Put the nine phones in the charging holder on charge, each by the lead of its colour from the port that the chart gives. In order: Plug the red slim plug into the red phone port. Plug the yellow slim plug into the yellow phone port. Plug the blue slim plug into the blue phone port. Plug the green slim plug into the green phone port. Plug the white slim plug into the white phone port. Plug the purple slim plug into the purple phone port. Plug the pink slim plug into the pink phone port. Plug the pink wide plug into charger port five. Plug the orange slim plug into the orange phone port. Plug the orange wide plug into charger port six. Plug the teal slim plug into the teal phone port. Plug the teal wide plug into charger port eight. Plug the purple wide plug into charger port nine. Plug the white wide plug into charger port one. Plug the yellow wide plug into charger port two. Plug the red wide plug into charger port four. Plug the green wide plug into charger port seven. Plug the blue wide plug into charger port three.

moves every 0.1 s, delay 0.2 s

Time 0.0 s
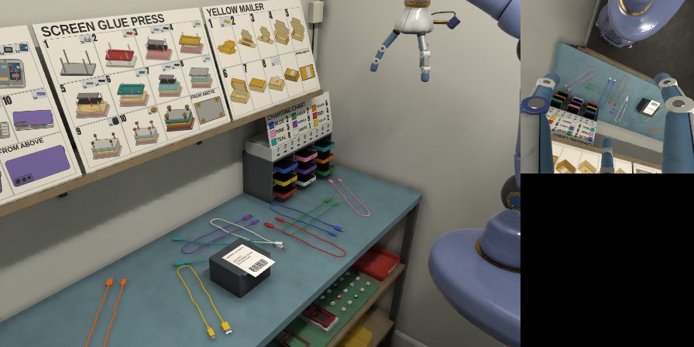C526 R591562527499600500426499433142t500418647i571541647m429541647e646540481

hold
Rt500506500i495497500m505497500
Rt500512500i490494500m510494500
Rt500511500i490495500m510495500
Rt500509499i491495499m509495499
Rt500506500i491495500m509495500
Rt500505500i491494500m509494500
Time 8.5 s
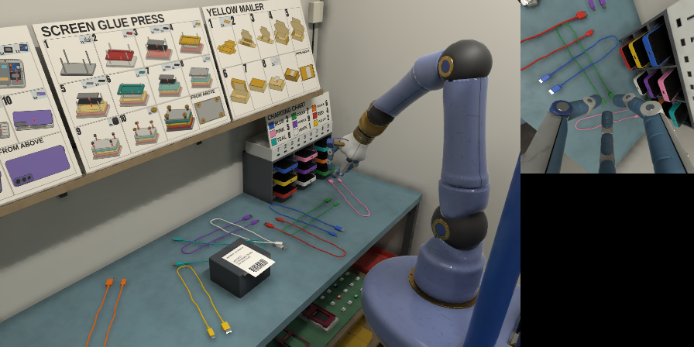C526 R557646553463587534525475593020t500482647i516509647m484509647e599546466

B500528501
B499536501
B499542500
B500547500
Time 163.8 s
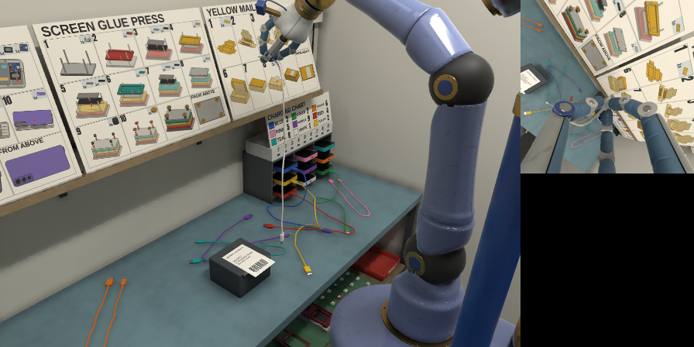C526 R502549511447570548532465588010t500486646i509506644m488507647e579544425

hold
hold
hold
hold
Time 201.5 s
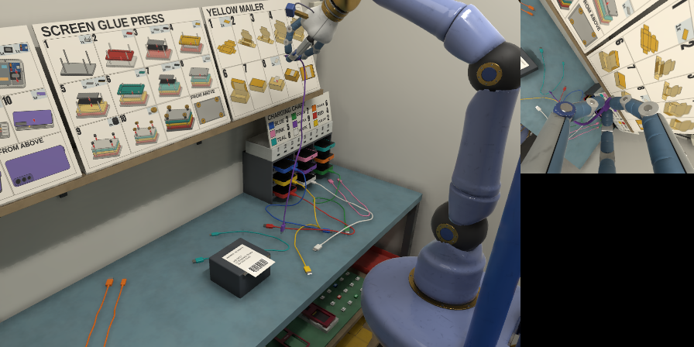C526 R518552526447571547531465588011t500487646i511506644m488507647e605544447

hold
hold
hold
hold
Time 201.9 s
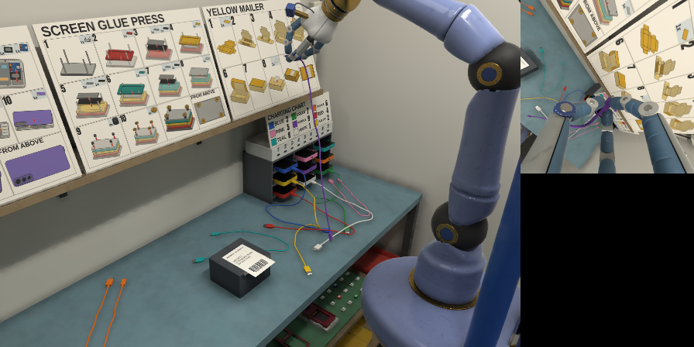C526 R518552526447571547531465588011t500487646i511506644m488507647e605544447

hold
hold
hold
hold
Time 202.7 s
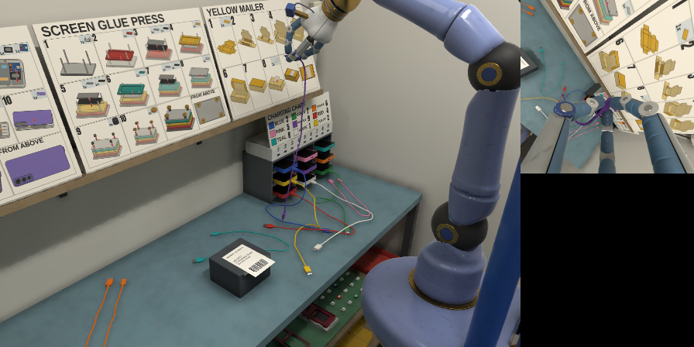C526 R518552526447571547531465588011t500487646i511506644m488507647e605544447

hold
Rt500504498m505493496
hold
hold
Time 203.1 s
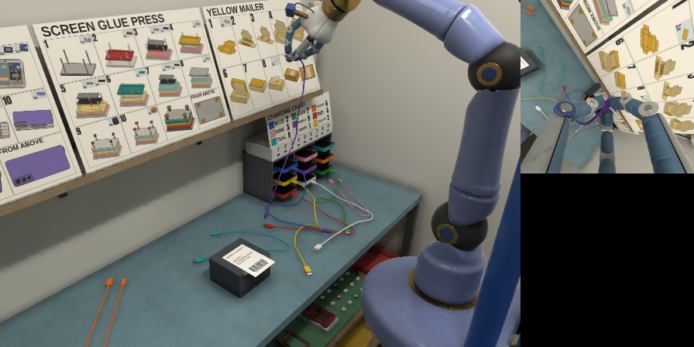C526 R518552526447571547531465588011t500487646i511506644m488507647e605544447

hold
hold
hold
hold
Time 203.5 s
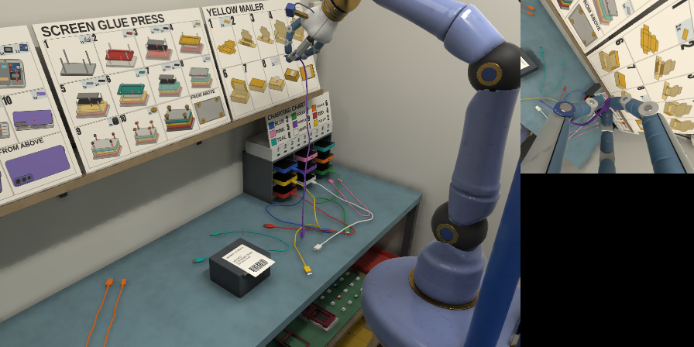C526 R518552526447571547531465588011t500486646i511506644m488507646e605544447

hold
hold
hold
hold
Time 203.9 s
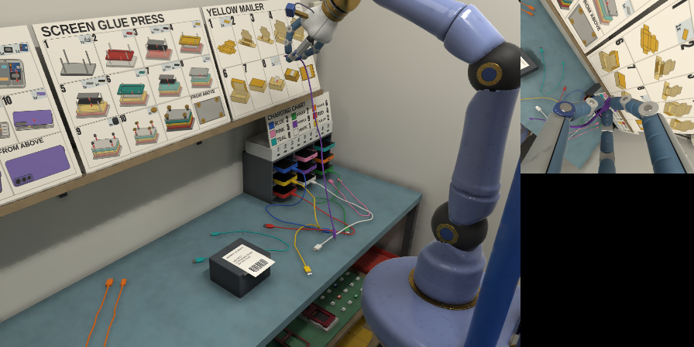C526 R518552526447571547531465588011t500486646i511506644m488507646e605544447

hold
hold
hold
hold
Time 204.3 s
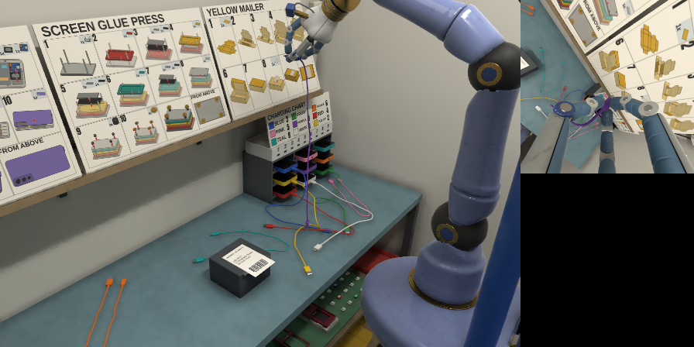C526 R518552526447571547531465588011t500486646i511506644m488507646e605544447

hold
hold
hold
hold
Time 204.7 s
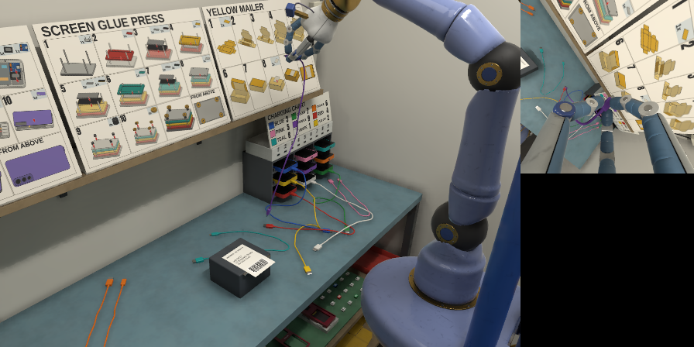C526 R518552526447571547531465588011t500486646i511506644m488507646e605544447

hold
hold
hold
hold
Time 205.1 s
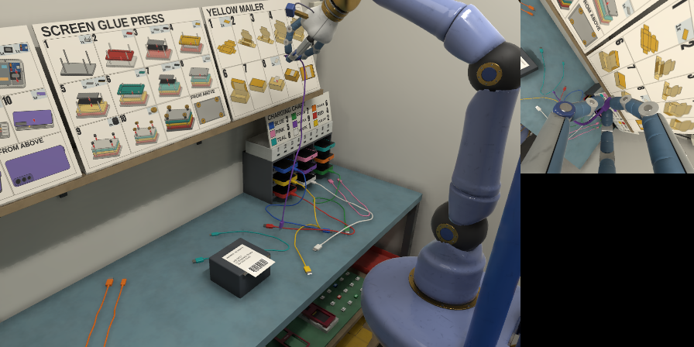C526 R518552526447571547531465588011t500486646i511506644m488507646e605544447

hold
hold
hold
hold
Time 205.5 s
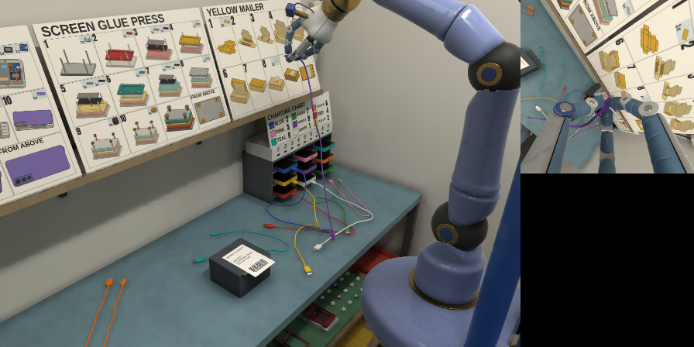C526 R518552526447571547531465588011t500486646i511506644m488507646e605544447

hold
hold
hold
hold
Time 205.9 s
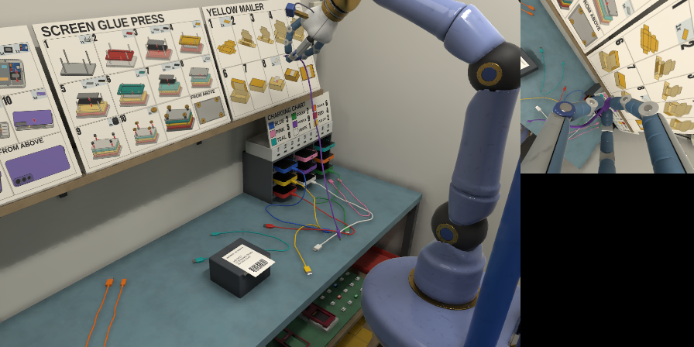C526 R518552526447571547531465588011t500486646i511506644m488507646e605544447

hold
hold
hold
hold
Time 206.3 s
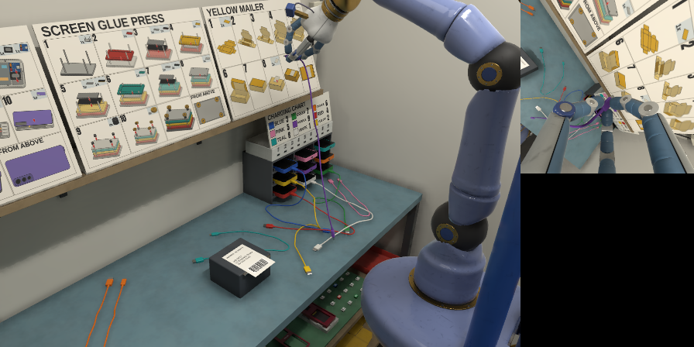C526 R518552526447571547531465588011t500486646i511506644m488507646e605544447

hold
hold
hold
hold
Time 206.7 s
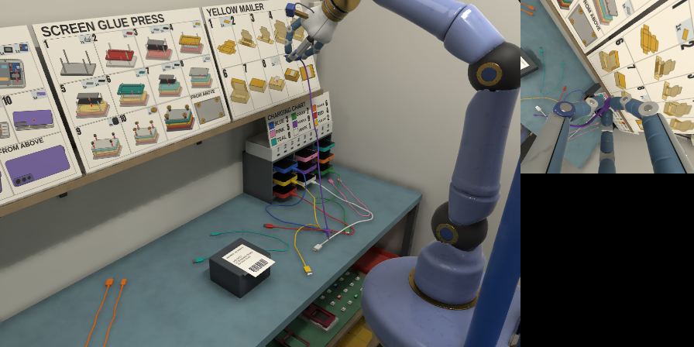C526 R518552526447571547531465588011t500486646i511506644m488507646e605544447

Rm504494497
hold
hold
hold
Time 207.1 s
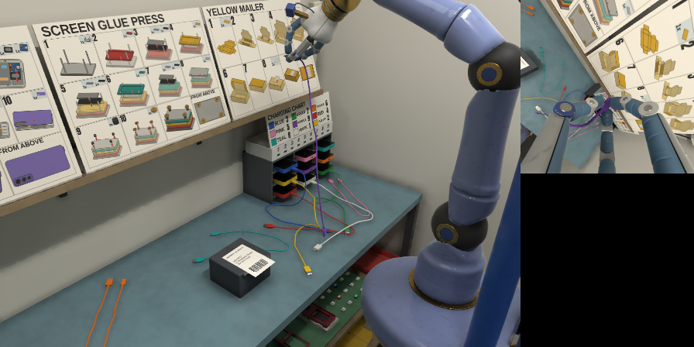C526 R518552526447571547531465588011t500486646i511506644m488507646e605544447

hold
hold
hold
hold
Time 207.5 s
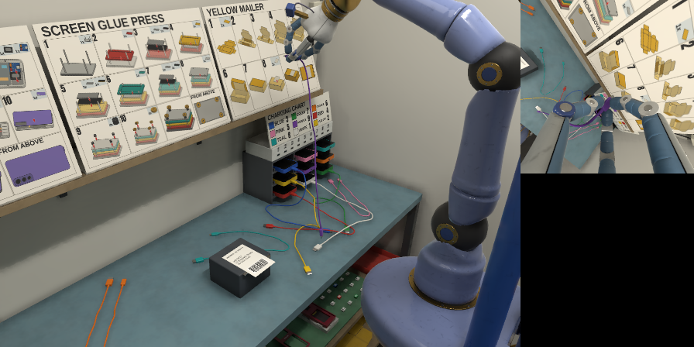C526 R518552526447571547531465588011t500486646i511506644m488507646e605544447

hold
hold
hold
hold
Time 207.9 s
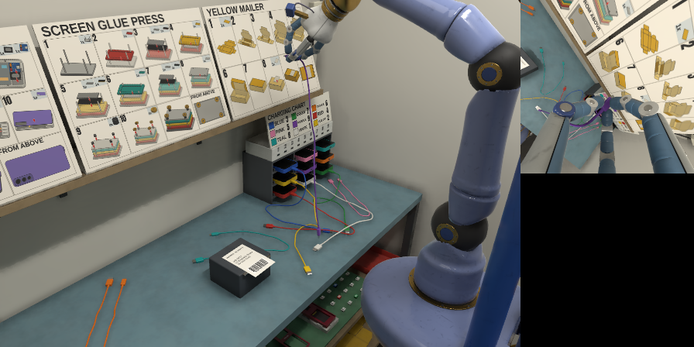C526 R518552526447571547531465588011t500486646i511506644m488507646e605544447

hold
hold
hold
hold
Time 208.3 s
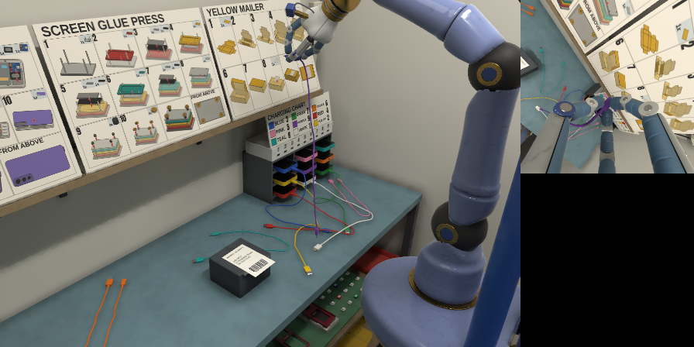C526 R518552526447571547531465588011t500486646i511506644m488507646e605544447

hold
hold
hold
hold
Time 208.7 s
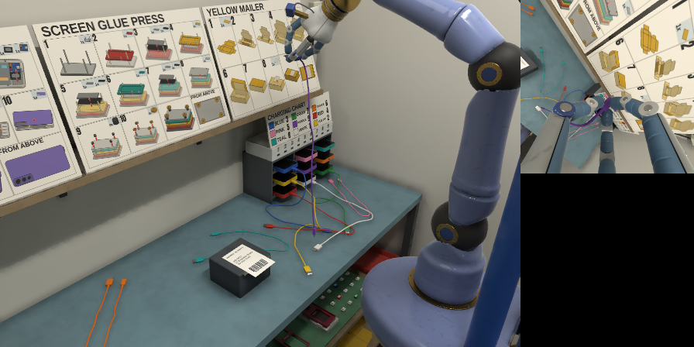C526 R518552526447571547531465588011t500486646i511506644m488507646e605544447

hold
hold
hold
hold
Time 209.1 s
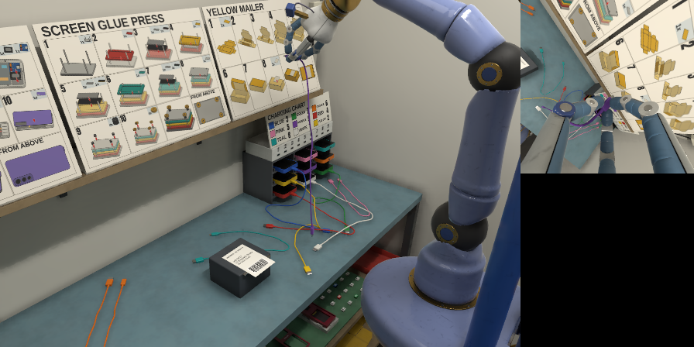C526 R518552526447571547531465588011t500486646i511506644m488507646e605544447

hold
hold
hold
hold
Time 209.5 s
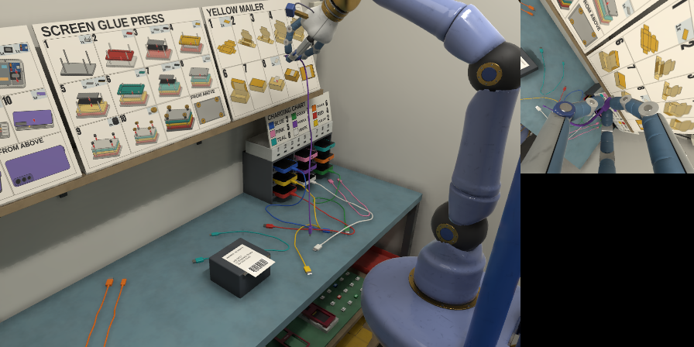C526 R518552526447571547531465588011t500486646i511506644m488507646e605544447

hold
hold
hold
hold
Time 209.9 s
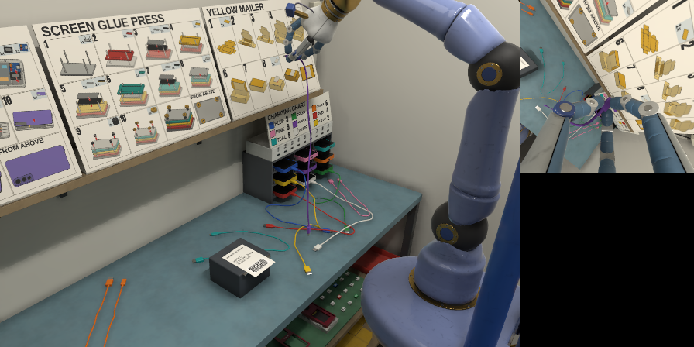C526 R518552526447571547531465588011t500486646i511506644m488507646e605544447

hold
hold
hold
hold
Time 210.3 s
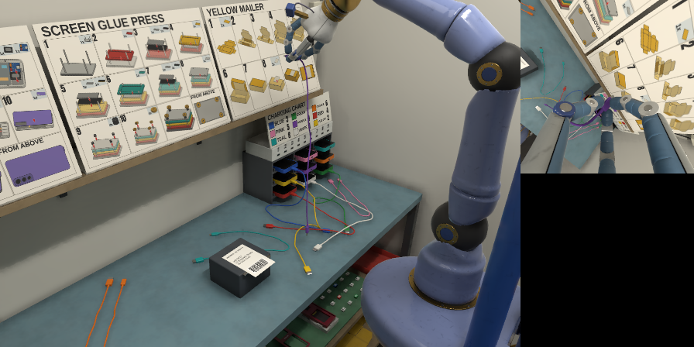C526 R518552526447571547531465588011t500486646i511506644m488507646e605544447

hold
hold
hold
hold
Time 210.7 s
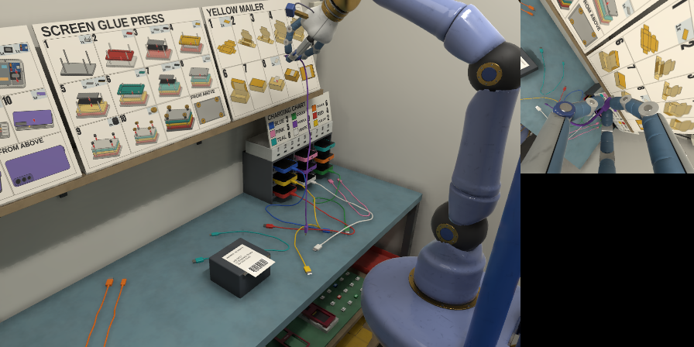C526 R518552526447571547531465588011t500486646i511506644m488507646e605544447

hold
hold
Rt501505498m503494498
hold
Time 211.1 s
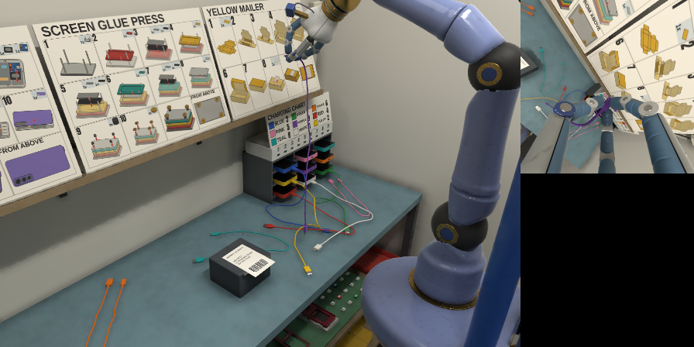C526 R518552526447571547531465588011t500486646i511506644m488507646e605544447

hold
hold
hold
hold
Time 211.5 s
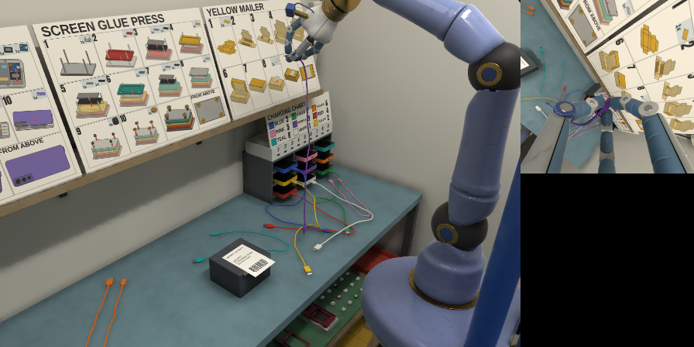C526 R518552526447571547531465588011t500486646i511506644m487506647e605544447

hold
hold
R495500503
R489500507m505495497
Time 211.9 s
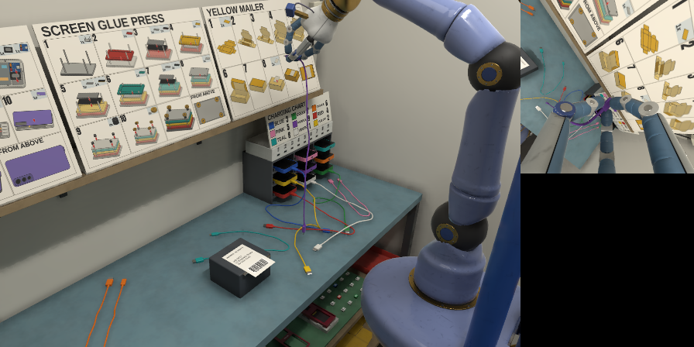C526 R518552526447571547531465588011t500486646i511506644m487506647e605544447

R486502509
R486502508
R487502507
R487503508
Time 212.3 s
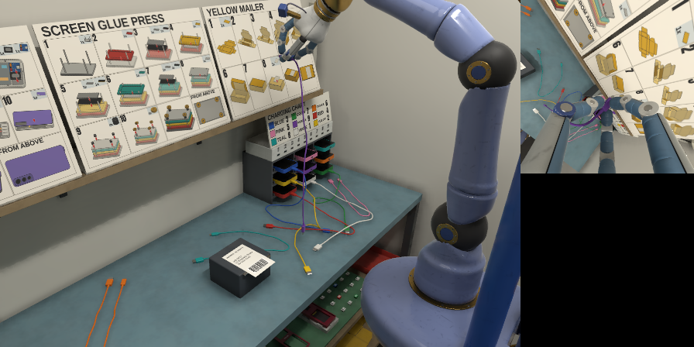C526 R512552529447571547531465588011t500487646i511506644m487507647e601544451

R487504508
R487505508
R487506508
R487506508500499500500
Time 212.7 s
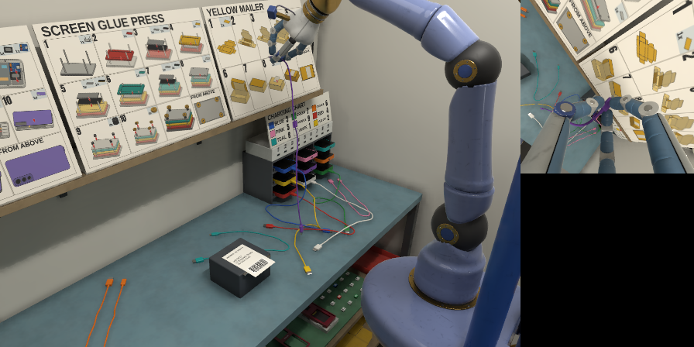C526 R506554533447571547531465588011t500487646i511506644m487507647e597545456

R487507508
R488508507
R494512504
R502517500
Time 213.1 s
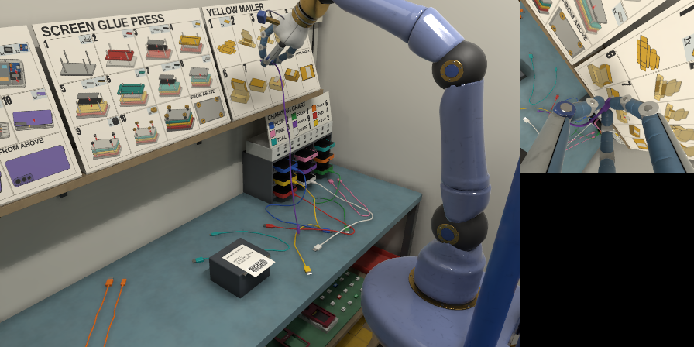C526 R501558536447571546530465589011t500487646i511506644m487507647e593546460

R512521497500500499500
R520525495498500497500
R527525493496500496500t501505498i499499499m507493495
R531524493495500495500t501506497i497498498m509492494
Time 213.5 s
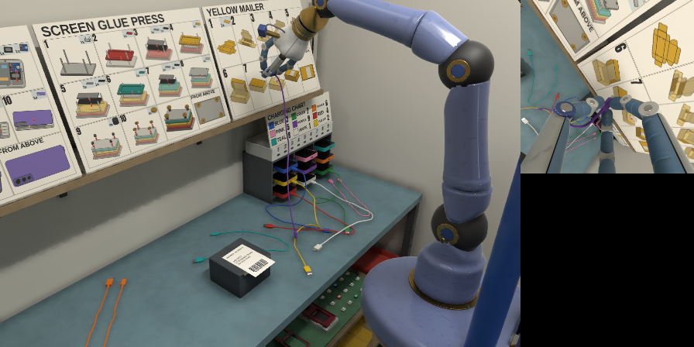C526 R505567535448572545529465589011t500487646i511506644m488507647e597544455

R532523493495500494500t501507497i496497498m510492494
R531524494495500494500t501508496i496497498m510491494
R529526496495500494500t501509496i496498498m510490493
R528527499496500495500t501510495i496498498m510489493
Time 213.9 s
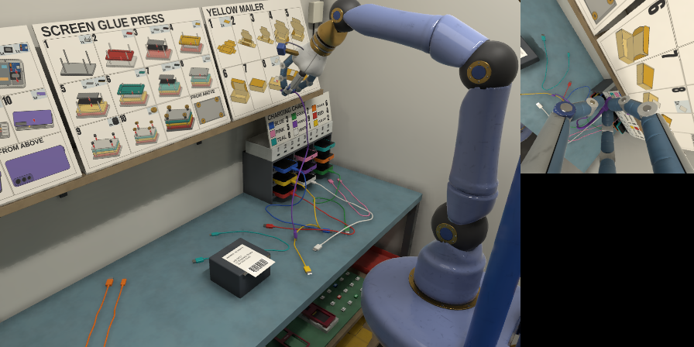C526 R519578532453579540527469591007t500487646i507504642m490507646e604544449

R527528504497500496500t501510495i497499499
R526529509497500497500t501510495i499499499
R524529515t501508496i501500500m508490494
R522528520t501507497i502501501m506490495
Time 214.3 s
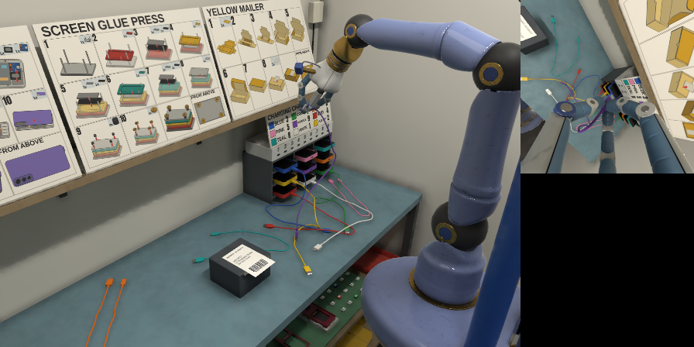C526 R531591533458583536525472593006t500487646i506503641m490507646e607544445

R521527521t501507497i503501502m505490496
R521527520t501507497i501501501m506490495
R521528520
R519528521t501505498i503502502m502494498
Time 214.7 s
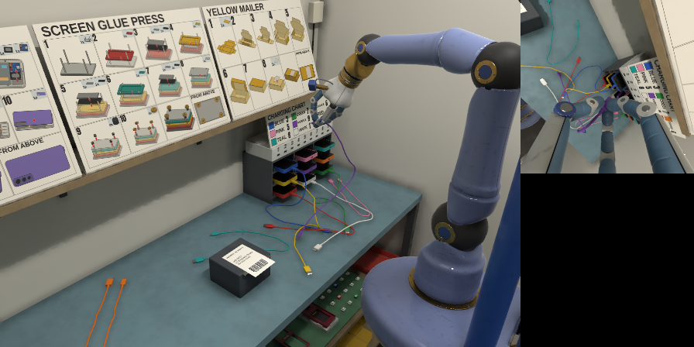C526 R541603542458584536525473593008t500486646i508504643m489507646e607544448

R515529523t501505498
R513530524501500501500t501505498i503502501
R510529526t501506497i500500499m505493496
R507529526501500501500t501507497i497499498m507492495
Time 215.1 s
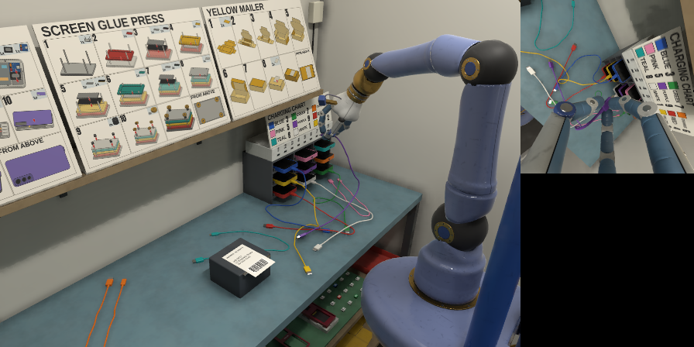C526 R549617552458583536525472593010t500486646i510506644m488507647e603544455

R505530527502500502500t501508496i496498498m508491494
R504529527503501503500t501509496i496497498m509491494
R504529527503501503500t501510495i496497498m510490493
R503530526503500503500t501510495m511489493
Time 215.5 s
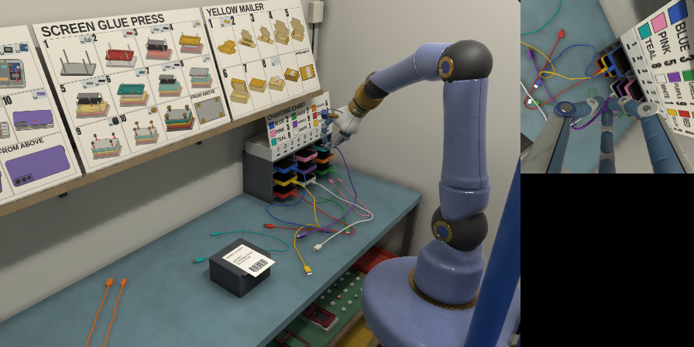C526 R551630565456581538526471592007t500487646i507504642m489507646e598546468

R505531524503500503500t501510495
R507531523503500504500t501509495
R507531523503500504500t501509495i499500499
R507531524503500503500e508516533
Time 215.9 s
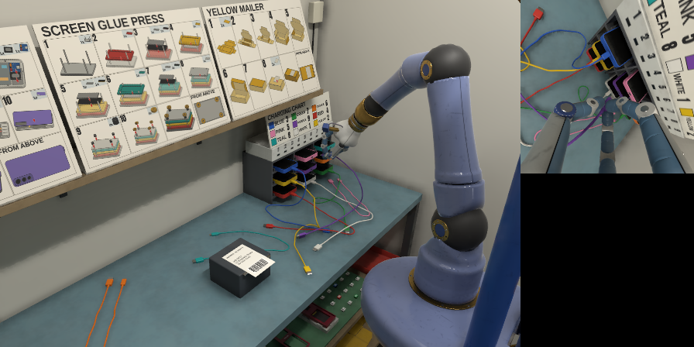C526 R554644576453578541527469591005t500487646i505503641m489507646e595551482

R506531524503500504500e510518534
R504530524503500504500t501510495m510488492
R498527520502500503500
R494522516502500502500
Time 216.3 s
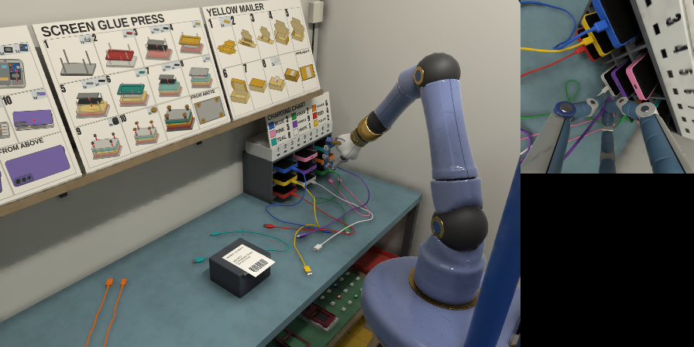C526 R557659586449574543529467590005t500487646i505503641m489507646e598559497

R492516511
R492511507
R494505504t501508496i502501501m507488494
Rt501506497i504502502m505490495
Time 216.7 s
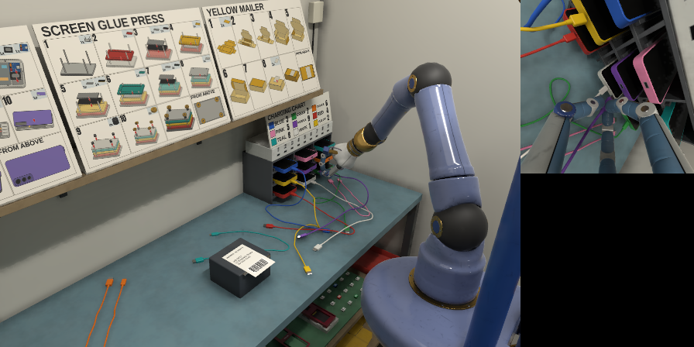C526 R554667592448573544529467590005t500487646i505503641m489507646e598566504

Rt501506497i502501501
Rt501504499i504503503m502494498
Rt501505498
Rt501505498
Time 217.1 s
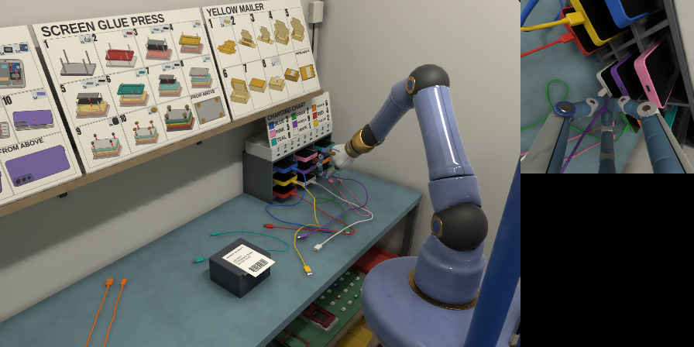C526 R554667592448573544529466589008t500486646i508505642m488506646e598566505

hold
hold
hold
hold
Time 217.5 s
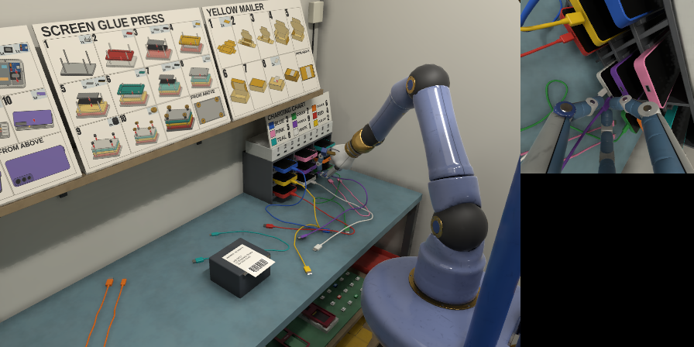C526 R554667592448573544529466589011t500486646i510506644m488506646e598566505

hold
hold
hold
hold
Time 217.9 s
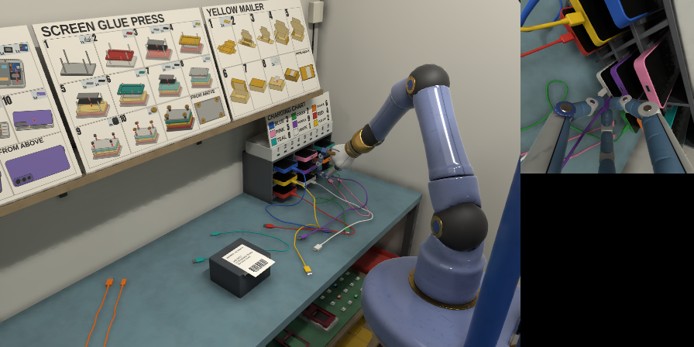C526 R554667592448573544529466589011t500486646i510506644m488506646e598566505

hold
hold
hold
hold
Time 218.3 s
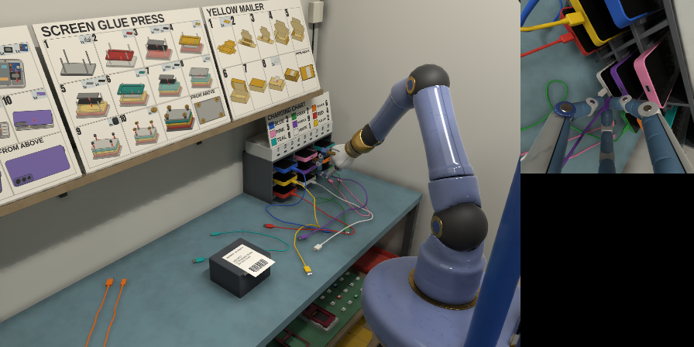C526 R554667592448573544529466589011t500486646i510506644m488506646e598566505

hold
hold
hold
hold
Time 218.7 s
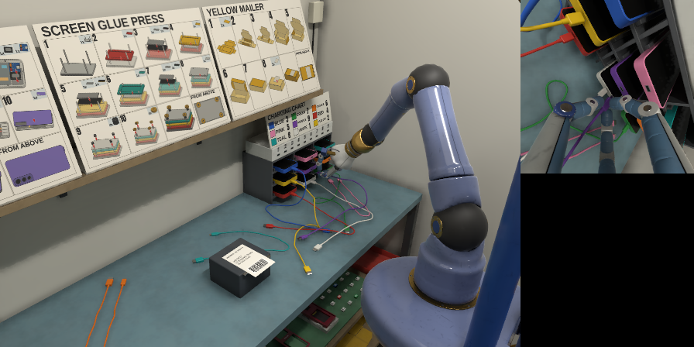C526 R554667592448573544529466589011t500486646i510506644m488506646e598566505

hold
hold
hold
hold
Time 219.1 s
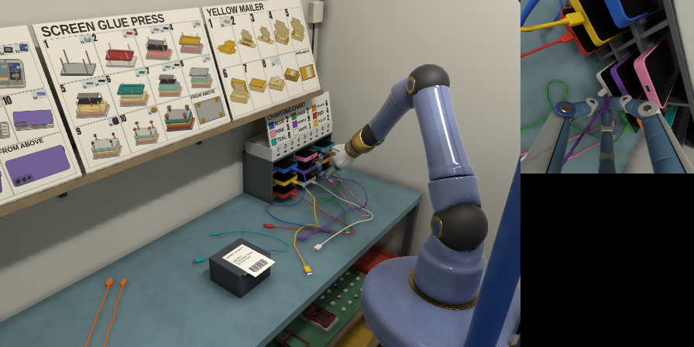C526 R554667592448573544529466589011t500486646i510506644m488506646e598566505

hold
hold
hold
Rt501505498m504495498
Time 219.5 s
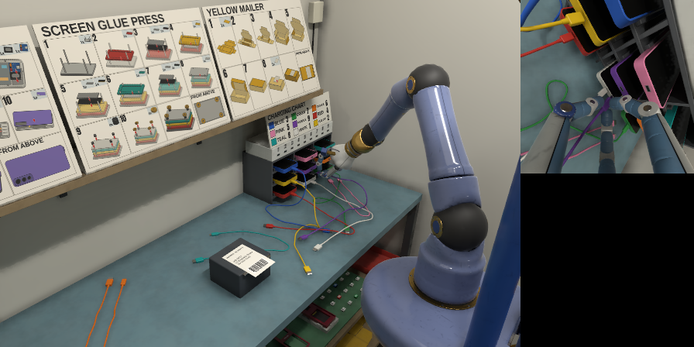C526 R554667592448573544529466589011t500486646i510506644m488506646e598566505

hold
hold
hold
hold
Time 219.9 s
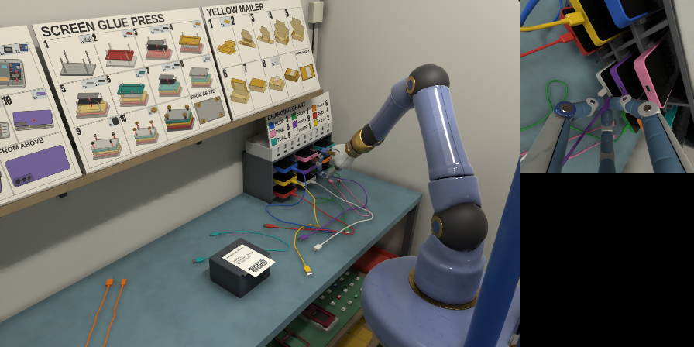C526 R554667592448573544529466589011t500487646i510506644m487507647e598566505

hold
hold
hold
Rt501504498m505495497
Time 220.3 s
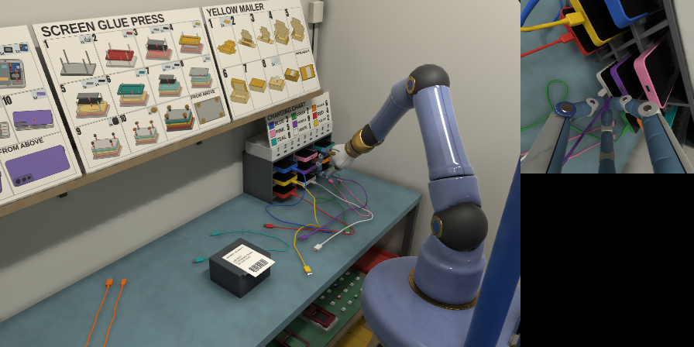C526 R554667592448573544529466589011t500487646i510506644m487507647e598566505

R499499500
R496499503501501501500
R494499506501502502500
R494499506
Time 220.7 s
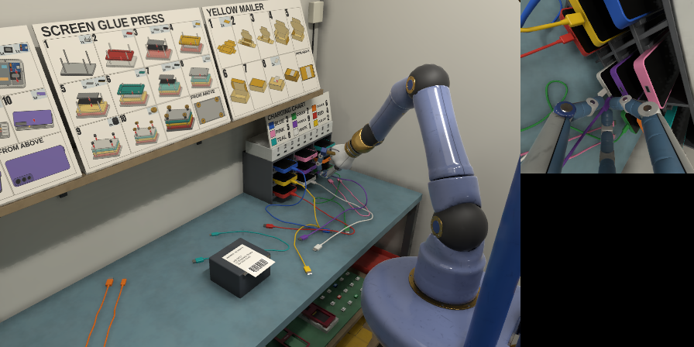C526 R553667593448572545530466589011t500487646i510506644m488507647e598566505

R494499504
hold
hold
hold
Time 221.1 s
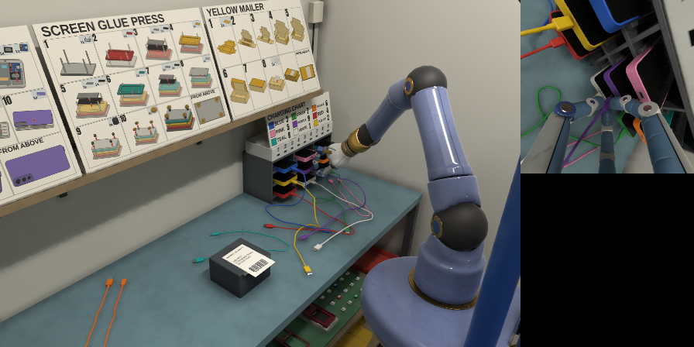C526 R551667594447572546531466589011t500487646i510506644m488507647e597567506

hold
hold
hold
R498499501503502503500i500499499m506494496
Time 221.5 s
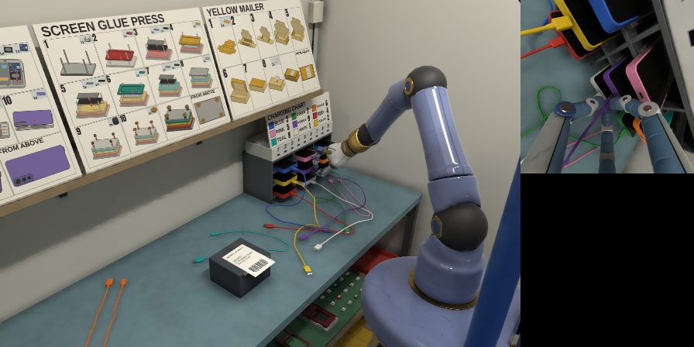C526 R551667594447572546531466589011t500487646i510506644m488507647e597567506

R498499501504503504500
R499500501502502502500t501505498i499499499m507494496
R497500501501501501500t501505498m505494497
R497500502t501505498
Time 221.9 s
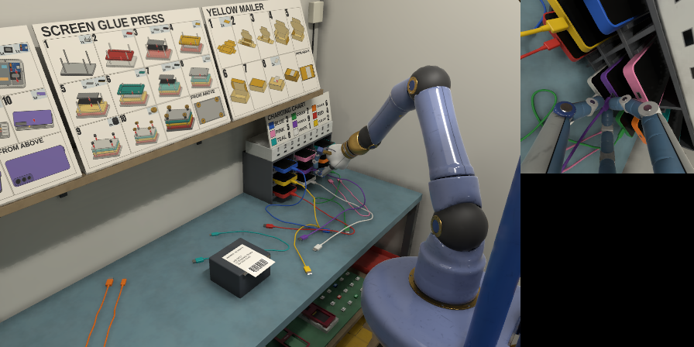C526 R550666595446568550535464586010t500486646i510506643m488507646e600567506

R498500502t501505498i500500501
R498501502t501506497i499500500m506494496
R497501502t501507497i498499499m507493495
R497501502502500502500t501508496i497498498m509492494
